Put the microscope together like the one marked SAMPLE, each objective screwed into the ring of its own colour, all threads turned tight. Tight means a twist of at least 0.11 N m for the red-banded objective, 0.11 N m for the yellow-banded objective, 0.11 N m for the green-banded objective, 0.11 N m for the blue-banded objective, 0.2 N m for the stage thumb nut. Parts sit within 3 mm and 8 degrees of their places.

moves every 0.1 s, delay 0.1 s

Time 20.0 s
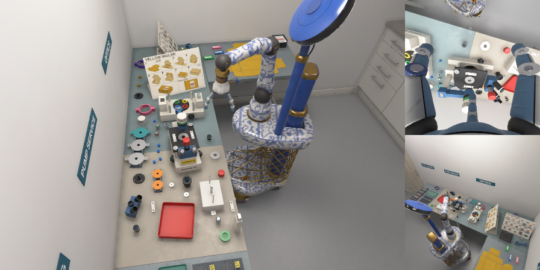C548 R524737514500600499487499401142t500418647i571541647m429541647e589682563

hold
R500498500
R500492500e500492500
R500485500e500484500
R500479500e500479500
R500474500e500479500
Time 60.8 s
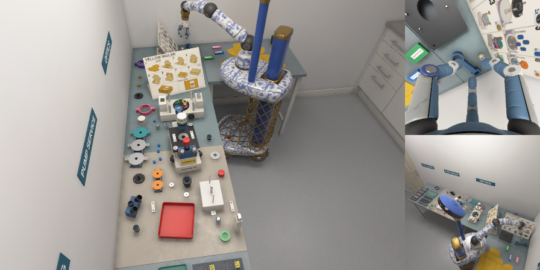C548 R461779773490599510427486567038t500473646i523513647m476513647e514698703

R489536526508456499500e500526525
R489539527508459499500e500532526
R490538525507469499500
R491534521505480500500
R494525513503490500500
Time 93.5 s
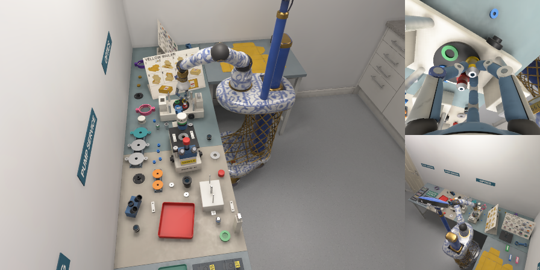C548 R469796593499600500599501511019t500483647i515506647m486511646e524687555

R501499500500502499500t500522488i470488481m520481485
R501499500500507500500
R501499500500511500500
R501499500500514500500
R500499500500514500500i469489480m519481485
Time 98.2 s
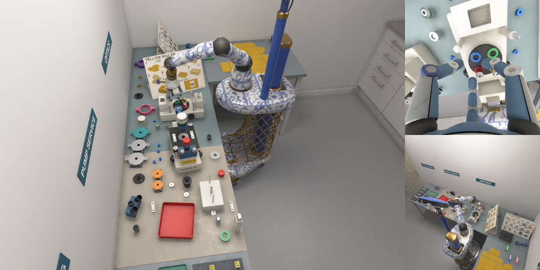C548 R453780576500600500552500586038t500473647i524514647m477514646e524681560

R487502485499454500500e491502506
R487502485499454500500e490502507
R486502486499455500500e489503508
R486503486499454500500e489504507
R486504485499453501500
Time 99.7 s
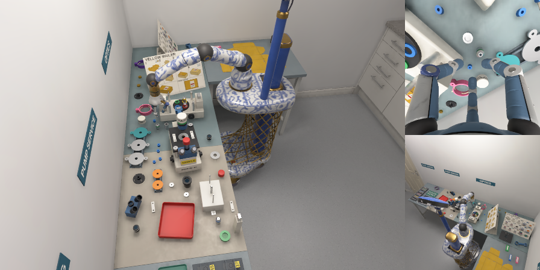C548 R429792549501600500415500447038t500473647i524514647m477514646e501699568

R494526494500484501500
R497517497
R499507499
R500503500500500500500
hold
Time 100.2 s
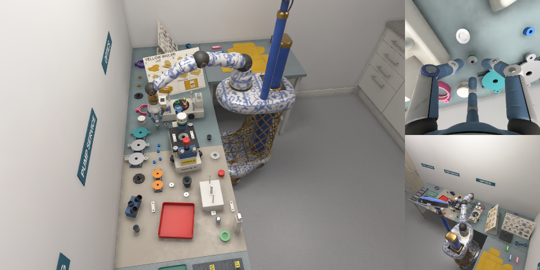C548 R427802547499600500428500431038t500473647i524514647m477514646e498706568

hold
hold
hold
R499509501
R498519501
R498523501499500500500
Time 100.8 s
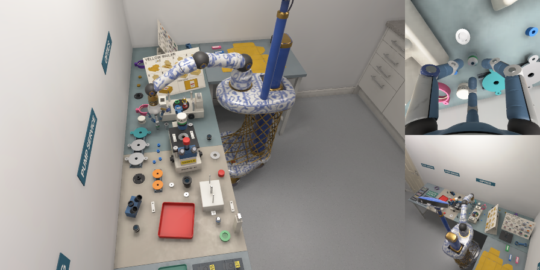C548 R427805547500600500428500431038t500473647i524514647m477514646e497707568

R499521500
R500516500
R500512500
R500506500
hold
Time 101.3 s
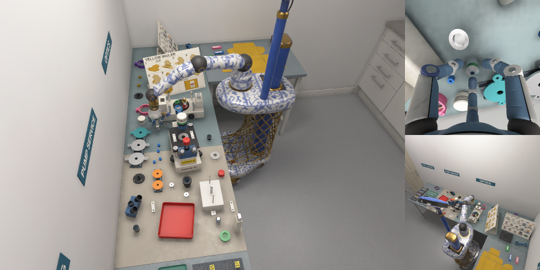C548 R426814547500600499428499431038t500473647i524514647m477514646e495713568

hold
Rt500506500i495497500m504497500
hold
Rt500506500i495497500
Rt500506500i495497500m504498500
Rt500506500i495497500m504498500
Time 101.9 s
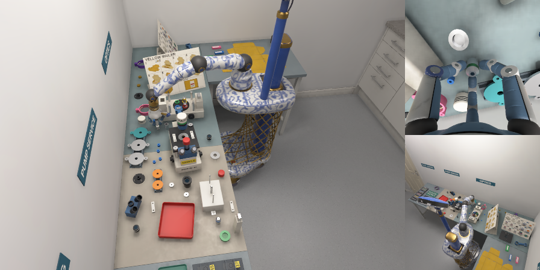C548 R426814547500600499428499431028t500479647i519511647m480511646e495713568

Rt500506500i495497500m504498500
Rt500501499i499499499m504498500
Rt500506497i493495496m506496497
Rt500514493i483490490m516491491
Rt500521489i474485483m524486484
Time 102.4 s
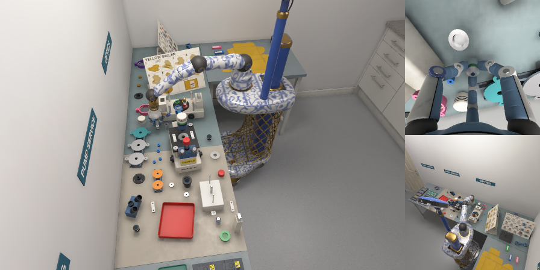C548 R426814547500600499428499431020t500483647i516509647m484509646e495713568

Rt500522488i473485482m525485483
hold
hold
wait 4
R500488500
R501476501500499500500
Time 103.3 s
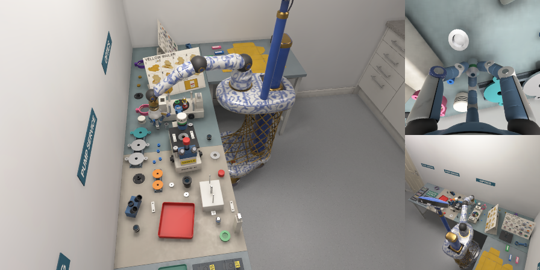C548 R426814547500600499428499431018t500484646i515509646m484509646e495713568

R502462502500491500500
R503452504500480500500
R506450508500468500500
R508451512500459500500
R511457517501455500500
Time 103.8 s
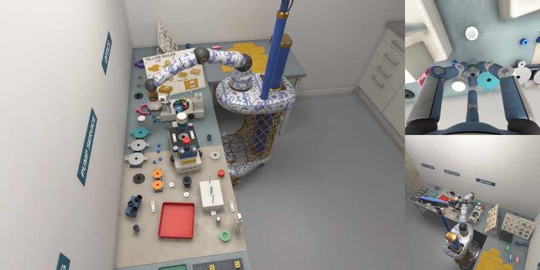C548 R428792550499600499457499410018t500484646i515509646m484509646e500695574

R513465521501454500500e514469518
R517472525501454499500
R519480528501454499500
R521487530500454499500
R522493532500454499500
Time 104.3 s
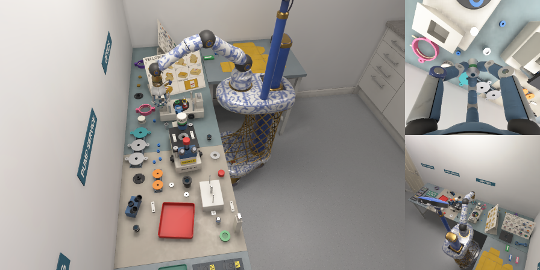C548 R436776563499600500541501409018t500484646i515509646m484509646e508678587

R523498533500454499500i475485483m526486483
R524502535501454499500
R526507538501455499500
R527512539500457499500
R523520535500467500500
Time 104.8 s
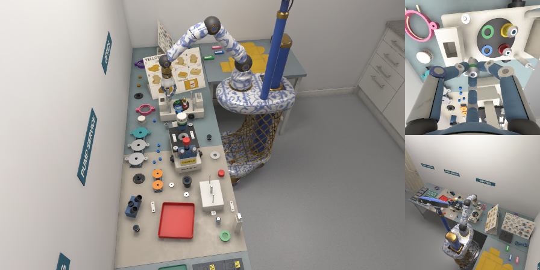C548 R448777580500600501593501463018t500484646i515509646m484509646e514671599

R518525526500479500500
R510523514500490499500
R504516506
R501508502
hold
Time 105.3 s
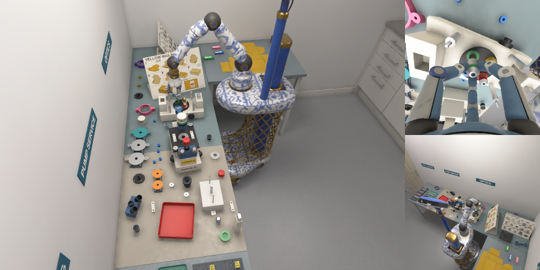C548 R456789592500600501600500497018t500484646i515509646m484509646e514670606

hold
hold
R499502500t500520489m525485482
R498506501499500500500
R498508501e493504507
R499507501e494504507
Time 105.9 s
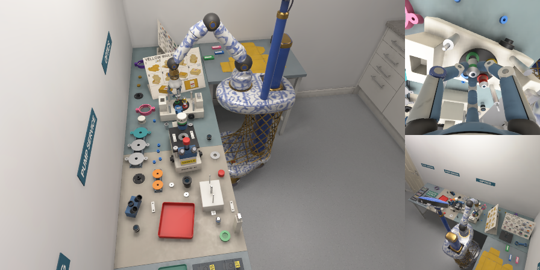C548 R456791592500600500600500497018t500484646i515509646m484509646e512672607

R500507500e495504503
R501507500500504500500
R502504500501523503500
R502501499501544505500
R501499499500554504500
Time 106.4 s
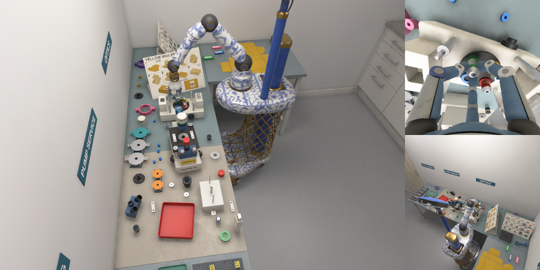C548 R456794592497600501596503473018t500484646i515508646m485509646e512672604

R501499499499556502500
R501499499498557501500
R500499499498557501500
R500499499498557501500e503501479
R500499499498557501500
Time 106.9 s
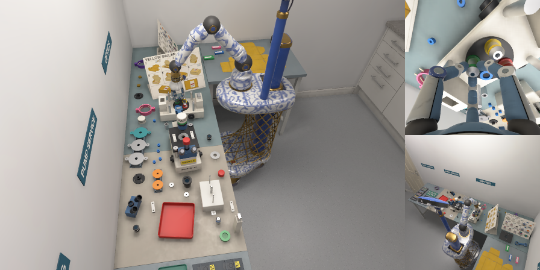C548 R456794592496600502524503403018t500484646i516508646m485509646e514671595

R500499499498555501500
R500499499498555502500i474487483m524485483
R499499499498556502500
R499499499498556501500
R499499500498557501500
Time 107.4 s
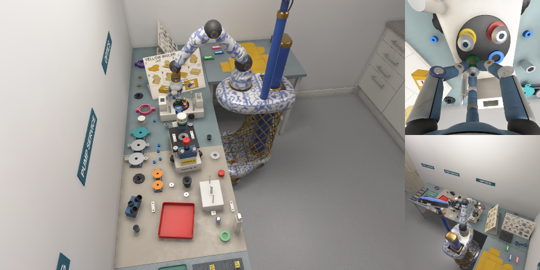C548 R456794592496600502436499423018t500484646i515508646m485509646e515672588

R499499500498556502500e504506479
R499499500498557502500
R499499500498557502500
R499499500498556502500
R499499500498556502500
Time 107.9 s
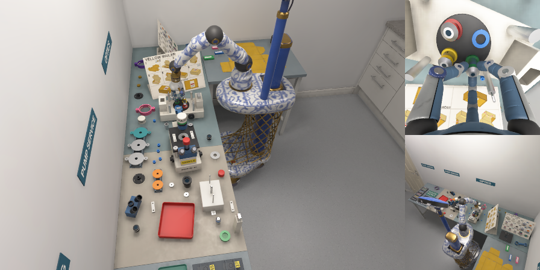C548 R456794591496600501404496529018t500484646i515508646m484509646e517676576

R499499500498556501500
R499499501498557501500e503511478
R500499501499557502500i474487483m524484482
R500499501499556502500
R500499501498556501500
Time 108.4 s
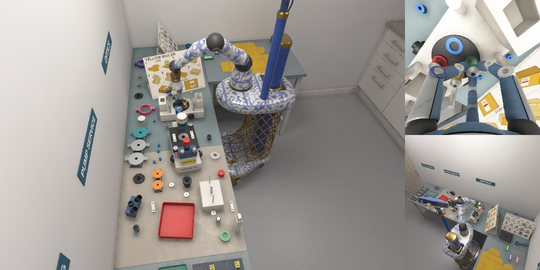C548 R456794591495600502478497597018t500484646i515508646m484509646e518682565

R500499501498557501500
R500499501498557501500
R500499501498556501500e503516480
R500499500499556501500
R501499500499556501500
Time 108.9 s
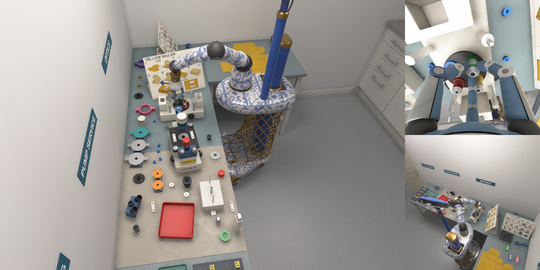C548 R456794591496600501574502567018t500484646i515509646m484509646e519690556

R501499500498555502500
R501499500498556501500e503520483
R501499500498556501500
R500500500498553501500t500516491i479490488m519488488
R500500500499534501500t500506498i493497497m507496497e501510492
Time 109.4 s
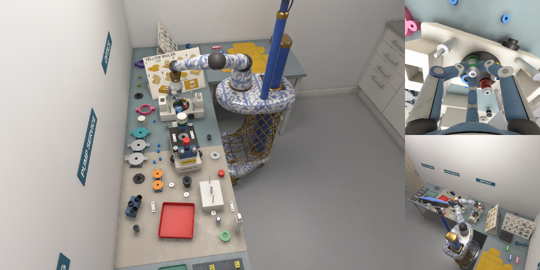C548 R456794591495600502595505470018t500484647i515508646m484509645e520698548

Rt500499500i501500500m499500500
Rt500499500i501501500m499500500
R500500500t500498500i501501500m498501500
Ri501501500m498501500
Rt500494500i504503500m495503500
Rt500492499i507505499m494503500
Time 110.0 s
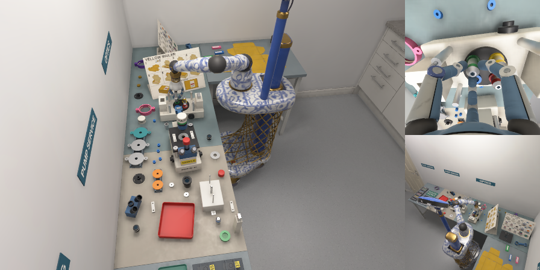C548 R456794591495600502587505452025t500480647i518510647m482510646e520700547

Ri505504499m496502500
Ri503502500
Rt500499500
hold
hold
R501497500500476499500
